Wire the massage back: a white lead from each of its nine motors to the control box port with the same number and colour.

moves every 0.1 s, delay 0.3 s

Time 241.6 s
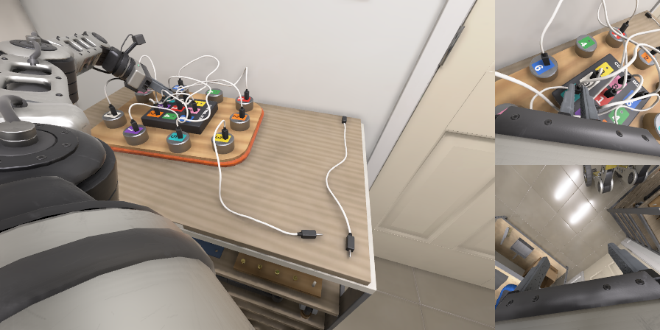C543 R619535206500600500435500576110e587497145 L441583422564570532545500411012e424533336 E549544

hold
L503510501498501502500
L502506501
L501503500499501501500
L501500500
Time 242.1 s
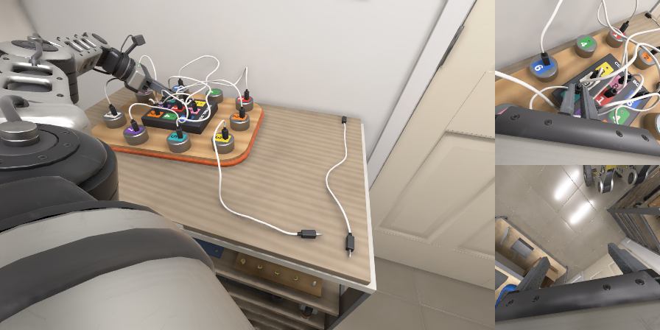C543 R619535206500600500435500576110e587497145 L441583422564570532545501410012e424533336 E549543

L500499500500500500500
L500498500500500499500
hold
hold
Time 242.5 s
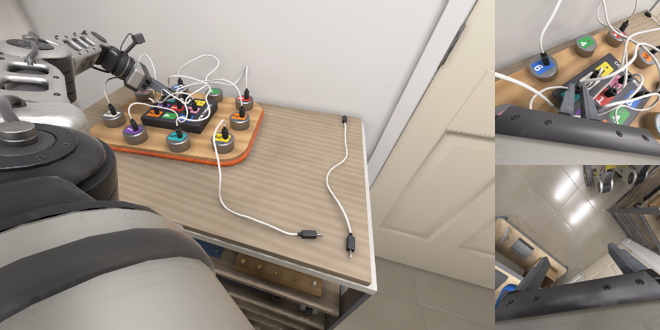C543 R619535206500600500435500576110e587497144 L441582421563571531544500410012e423533335 E549544

hold
L500498500
L500496500
L500495499
L499493499501500498500
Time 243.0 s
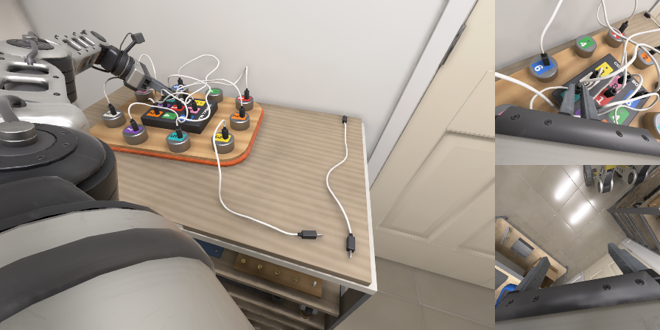C543 R619535206500600500435500576110e587497144 L441582421564570531544500410012e423533335 E549544

L499492499
L499492499
L500496500
L501500500500500501500
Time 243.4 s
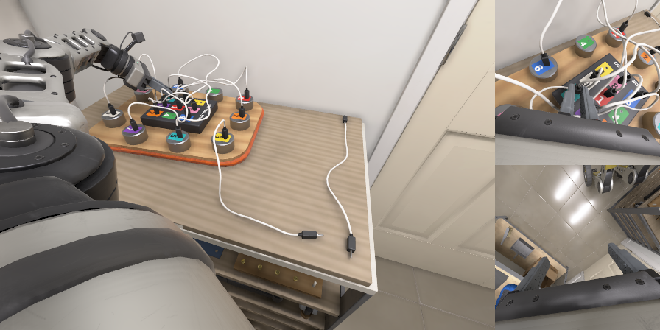C543 R619535206500600500435500576110e587496144 L441581421564570531544500410012e423532334 E549544

hold
L500499500499500501500
L500498500
L500496500
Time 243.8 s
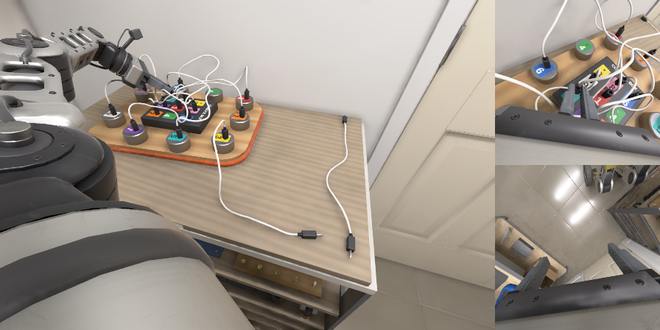C543 R619535206500600500435500576110e587497144 L441579421564570532544500410012e422532334 E549544

L495493497
L490491495
L488490494
L488491494
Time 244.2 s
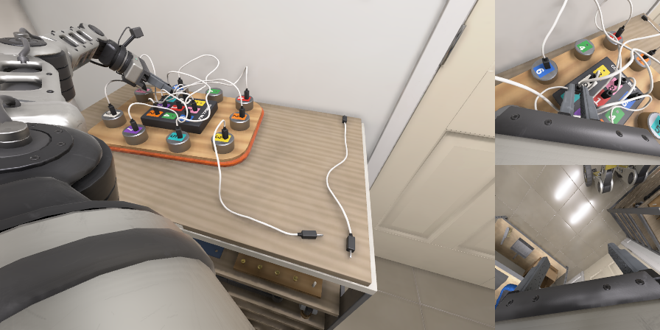C543 R619535206500600500435500576110e587497144 L440578421564571531544500410012e422532334 E549544

L493494496
hold
hold
hold
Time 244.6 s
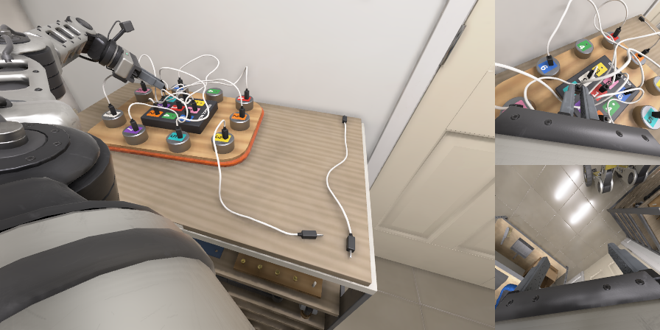C543 R619535206500600500435500576110e587497144 L436574419564571531544500410012e419530332 E549544

hold
L500508500
L500516500501500500500
L503513502
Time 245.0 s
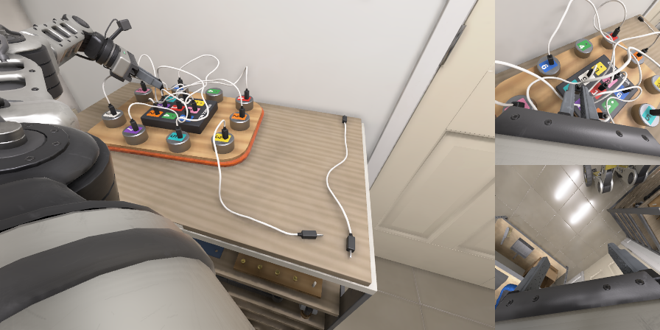C543 R619535206500600500435500576110e587497144 L435574419564571531544500410012e419530332 E549544

L506505503
L509501504
L509501504
L509500504
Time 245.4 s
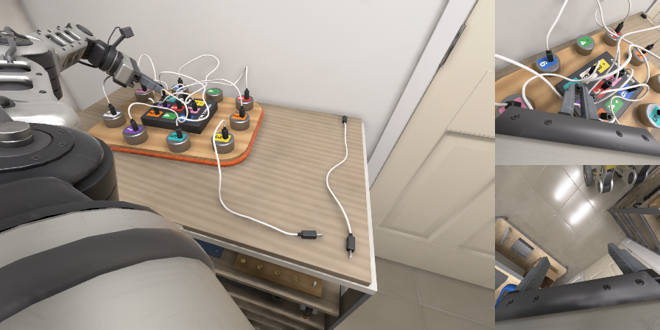C543 R619535206500600500435500576110e587497144 L436578419564570531544500410012e420531333 E549544

L508500504
hold
L501500501
L500502500
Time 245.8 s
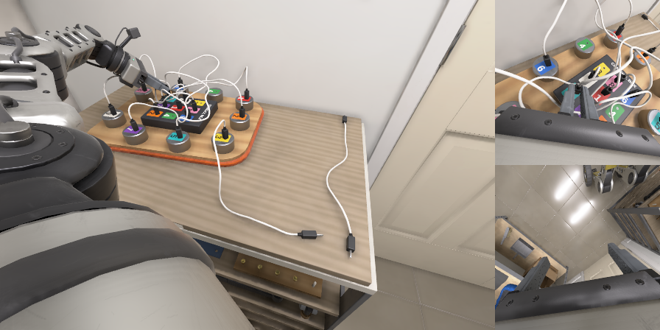C543 R619535206500600500435500576110e587497144 L440579421564570531544500410012e422532334 E549544

L500504500
L500505500
L500504500
L500503500
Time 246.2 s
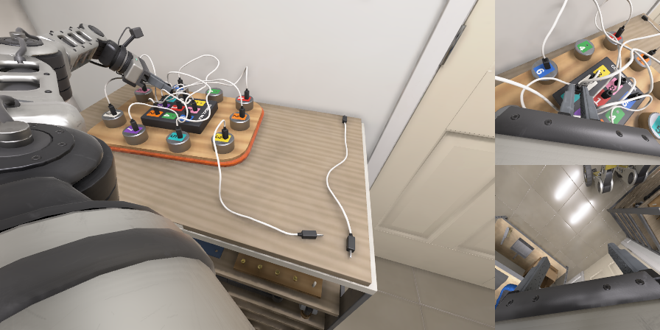C543 R619535206500600500435500576110e587497144 L441579421564570532544501410012e422532334 E549544

hold
hold
L501502500
L501503500
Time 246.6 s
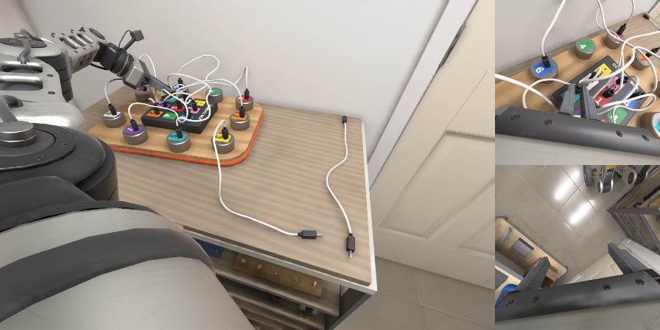C543 R619535206500600500435500576110e587497144 L441580421564570532544501410012e422532334 E549544

L501504501
L502506501
hold
hold
hold
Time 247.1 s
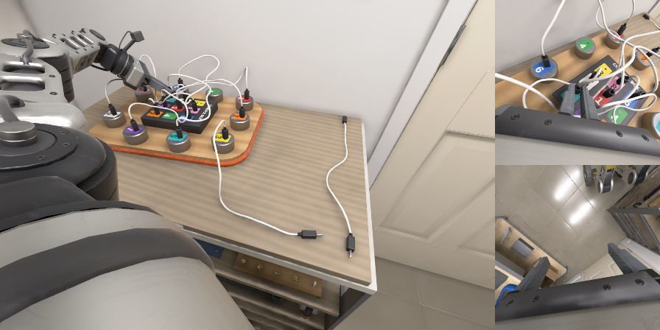C543 R619535206500600500435500576110e587497144 L441581421564570532544501410012e423533335 E549543

L501506501499500501500
L501510501
L502513501499500502500
L502515501
L502514501
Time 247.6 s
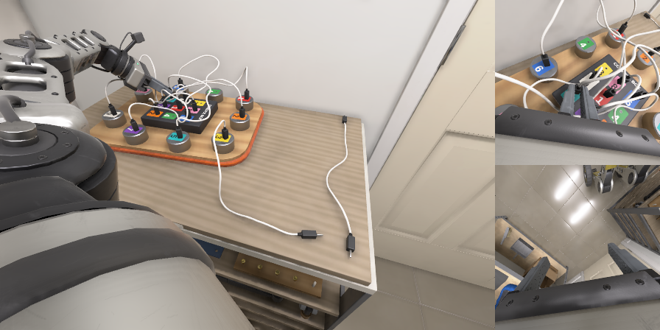C543 R619535206500600500435500576110e587497144 L441582422564570532544500410012e423533335 E549544

L502513501
hold
L503513502
hold
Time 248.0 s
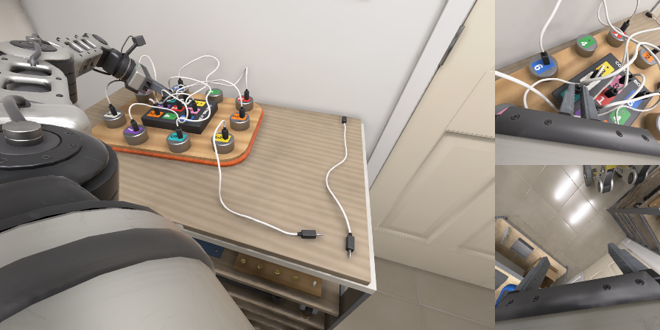C543 R619535206500600500435500576110e587497145 L441583422564570532545501411012e424533336 E549544

hold
L502509501
L501506501499501501500
L500503500
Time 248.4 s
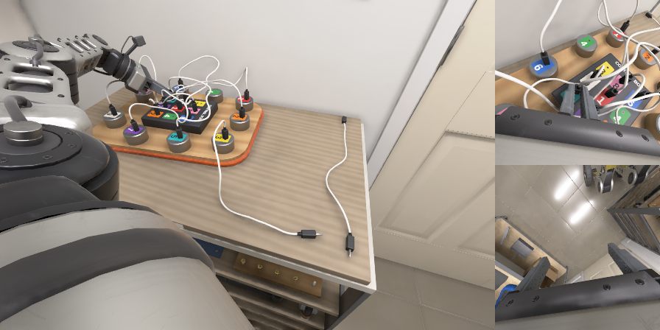C543 R619535206500600500435500576110e587497145 L441583422564570532545501411012e424534336 E549544

L500500500500500500500
L500499500
L500498500500500499500
hold
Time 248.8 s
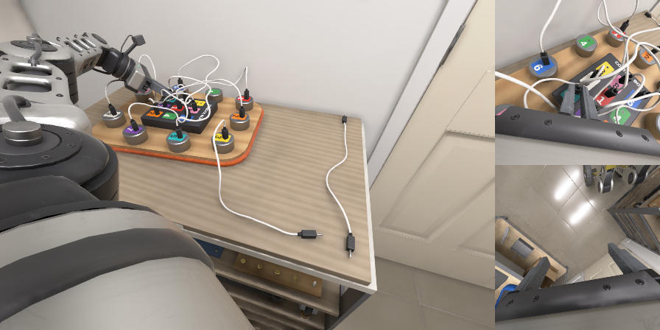C543 R619535206500600500435500576110e587497144 L441583421564570532544500410012e423533335 E549544

hold
hold
L499498500501500500511
hold
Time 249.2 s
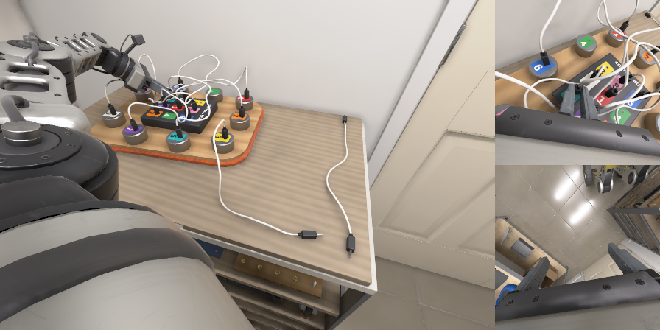C543 R619535206500600500435500576110e587497144 L441583421564570531544500410012e423533335 E549544

L499498500500500499500
hold
hold
hold
hold
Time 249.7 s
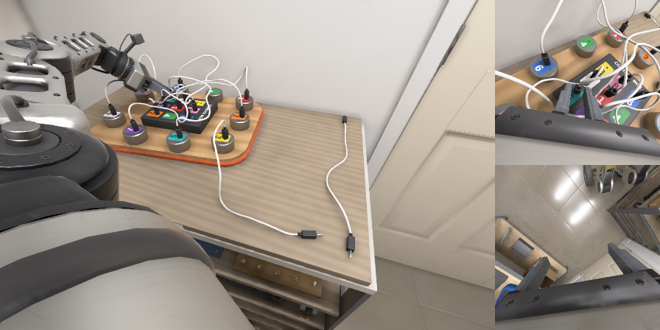C543 R619535206500600500435500576110e587497144 L441582421565569532544500410023e424533335 E549543

hold
L501501499
hold
hold
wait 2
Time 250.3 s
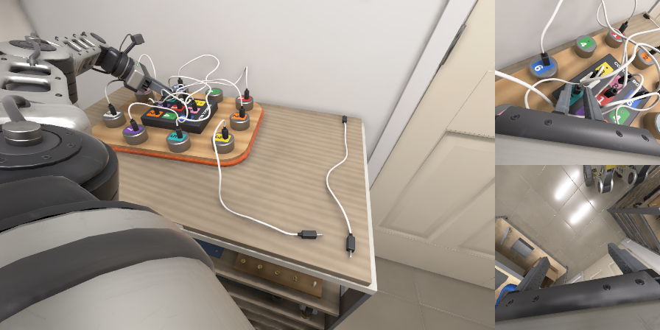C543 R619535206500600500435500576110e587497144 L441583421565570531544500410023e423533335 E549544

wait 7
L499498500
L491489496
L483478491
L479465486501502501500
L481456484503505503500
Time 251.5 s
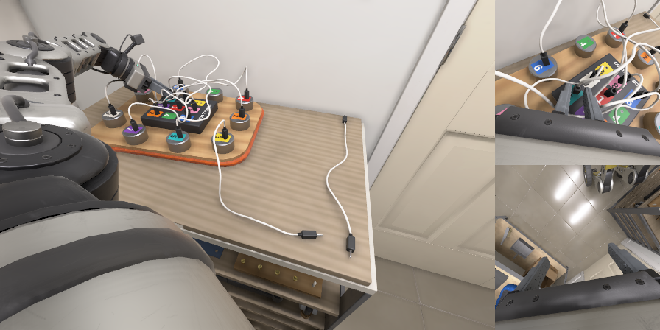C543 R619535206500600500435500576110e587497144 L440582421565570531544500410023e422532334 E549543

L492448485506510506500
L504443487509516509500
L511442488511520511500
L514446485512523511509
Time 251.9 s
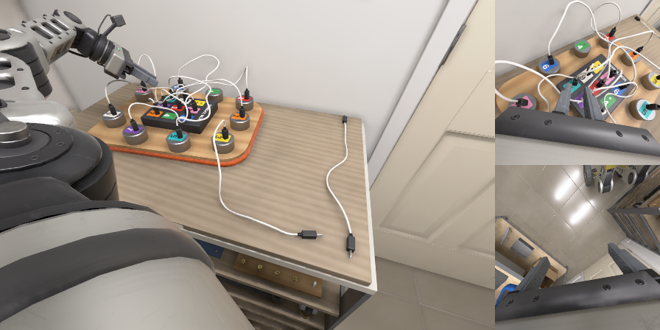C543 R619535206500600500435500576110e587497144 L432565415564571531539504408023e415528328 E549544

L522458477515527512500
L530473469517530512500
L535488462518532512500
L539499460518533511500
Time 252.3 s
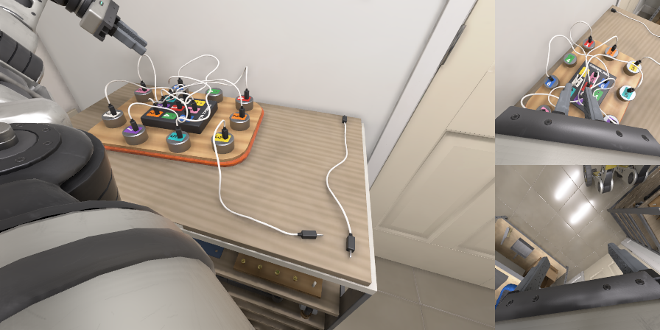C543 R619535206500600500435500576110e587497144 L437541409561576524507525404032e415526329 E549543

L540508459517534509500e482503478
L539513460516534508500
L539517460516534508500
L539521460516535508500
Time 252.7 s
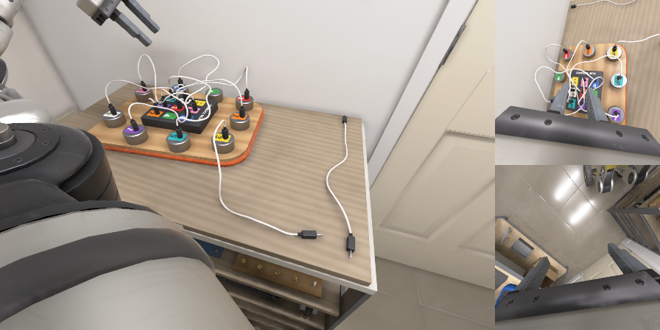C543 R619535206500600500435500576110e587497144 L452536392556581518458547422032e406526319 E549544

L539523460516536507500
L539523461516536506500
L540523462515535506500
L540522463514535505500e503504506
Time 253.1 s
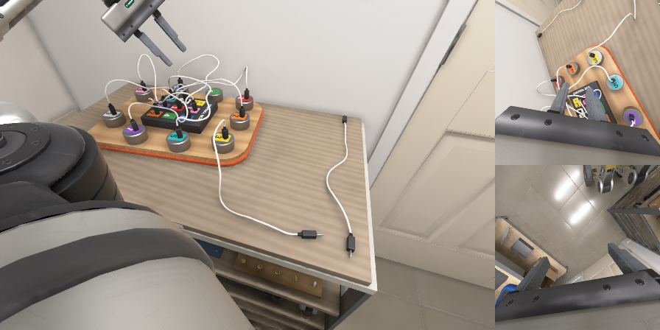C543 R619535206500600500435500576110e587496144 L468544375553584511422554467032e402527313 E549544

L540522464514536504500e506506511
L539522465514536504500
L539523467514535503500
L538525469513535502500
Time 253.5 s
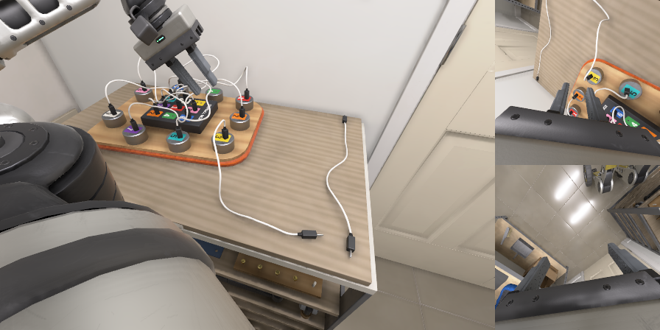C543 R619535206500600500435500576110e587496144 L485553358550587504415548524032e403528315 E549544

L537527469513535501500
L535527469513534501500
L534527467512534500500
L533528466511535500500
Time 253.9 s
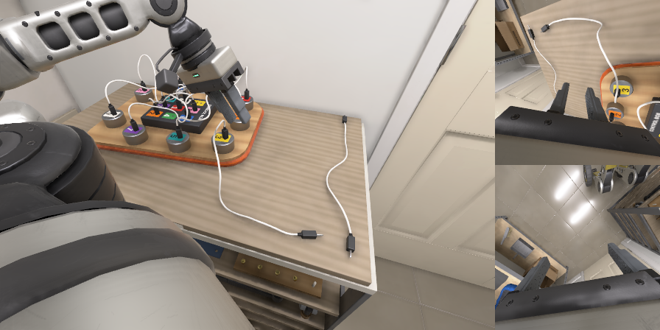C543 R619535206500600500435500576110e587497144 L501564344546589497441534573032e410528323 E549544

L532528464511535499500
L530527461511534498500
L525525459510532498500
L520523460509528498500
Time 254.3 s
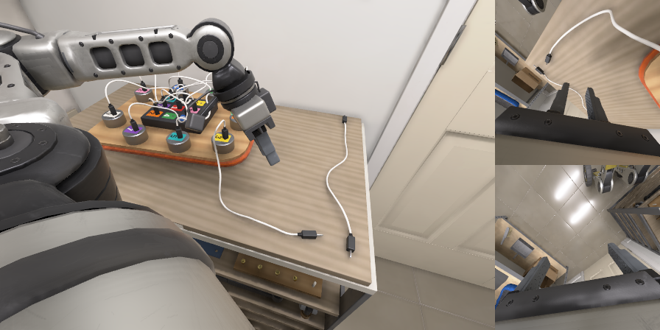C543 R619535206500600500435500576110e587497144 L516576329542590489487518598032e423530334 E549544

L515518468507522498500e529508513
L511512478504516498500e520503509
L507506490502508499500e511502505
L502502497
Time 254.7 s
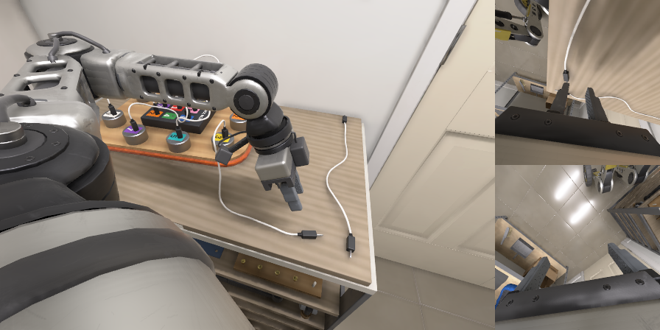C543 R619535206500600500435500576110e587496144 L526587312539591484532503595032e437535342 E549544

L500500500500500500500
hold
hold
hold
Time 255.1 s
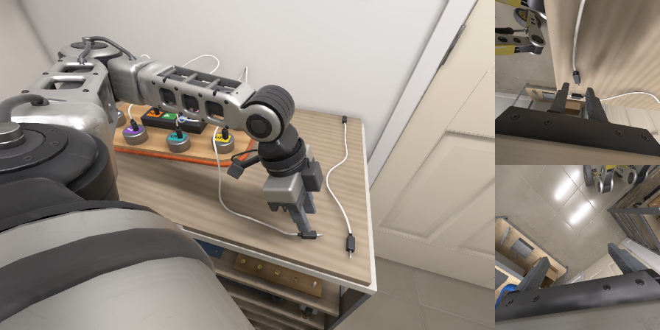C543 R619535206500600500435500576110e587497144 L528589308538591482542500591032e440536343 E549544

hold
hold
L499499501
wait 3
L502505498497500493500
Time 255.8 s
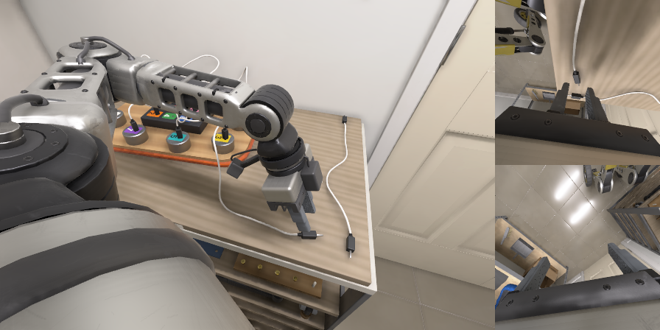C543 R619535206500600500435500576110e587497144 L528589308538591482542500591032e440536343 E549544

L504509497494499486500
L504510496492499482500
L505510496492500482500
L504511498493500486500
L502512499495499490500
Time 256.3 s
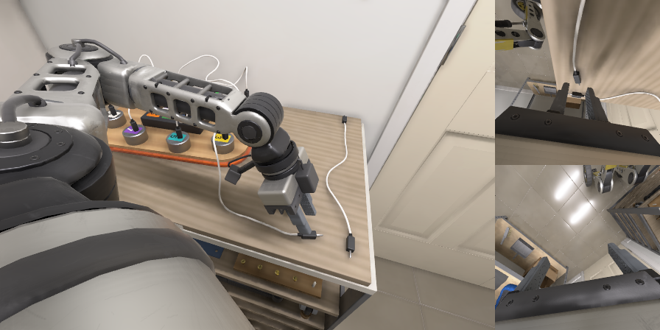C543 R619535206500600500435500576110e587497144 L529591307550584477542500591032e432536340 E549544

L501512499498499494500
L500511499
L500507499
L500503500500500500468
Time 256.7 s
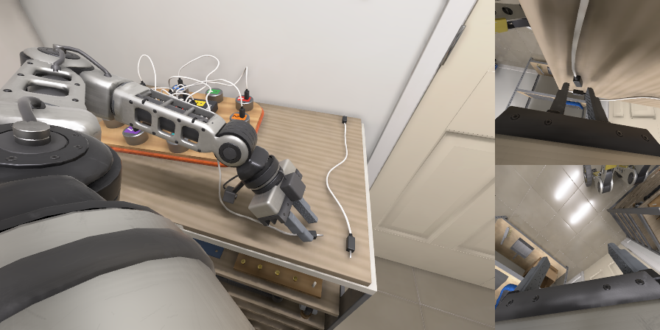C543 R619535206500600500435500576110e587497144 L531596306565570471541500591032e428537337 E549544

hold
hold
hold
L500498501
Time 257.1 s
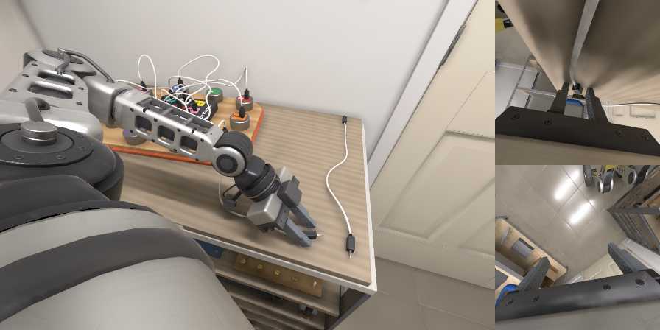C543 R619535206500600500435500576110e587497144 L531599306566569471541500591012e428537337 E549544

L502486507500500501500
L502473515501500503500
L495466529502500508500
L487463540504500512500
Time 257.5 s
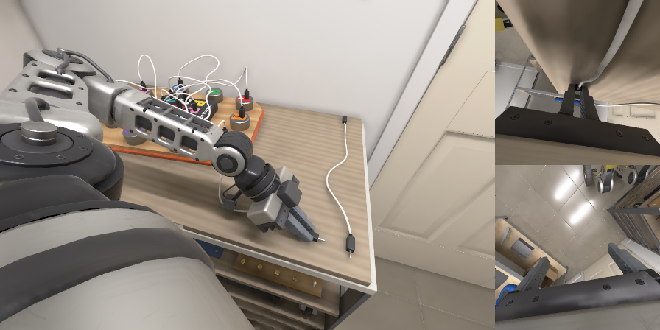C543 R619535206500600500435500576110e587497144 L531598306566570471541500591012e428537337 E549544

L480462542505500515500
L476462539505500516500
L474462538506500516500
L474463537506499517500
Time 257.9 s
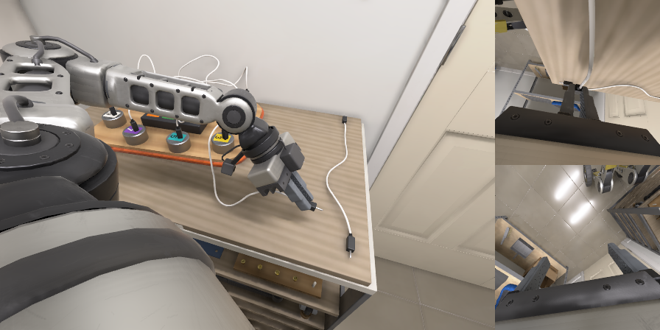C543 R619535206500600500435500576110e587497144 L528583320556579474541501591012e425532336 E549544

L474463537506499517500
L475463539506499517500
L475465541507499517500
L476467542507499517500e524490511
